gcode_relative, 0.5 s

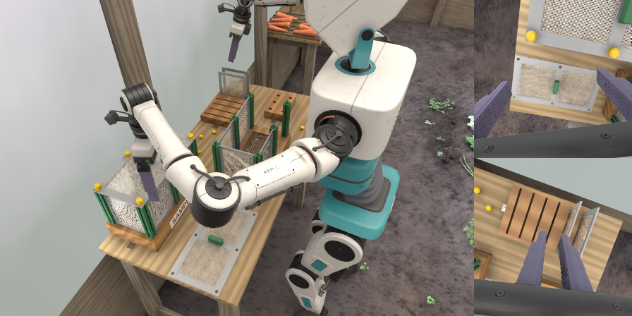R 633 -322 264, 24 8 -97, 28 -96 -1, 20. L 450 400 307, 0 0 -100, 42 -91 0, 128. Base. Camera -82 867 1025, 37 -61 -70, -87 -48 -4

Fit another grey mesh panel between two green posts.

T1 G91 G1 X20.0 Y-29.3 Z-99.2 A0.3 B-0.1 C-9.6 S19.8
